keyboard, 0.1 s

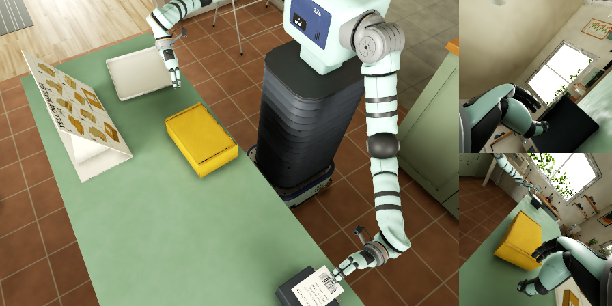R -202 804 871, 2 100 -8, 25 -9 -96, 48, tips 13 9 105, 18 70 106, 3 69 106. L 268 877 200, -74 50 -46, 42 87 26, 26, tips 13 -20 104, 18 -59 105, 4 -59 105. Base. Camera 1775, -1 83 56, 100 1 0

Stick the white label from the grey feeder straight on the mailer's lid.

-
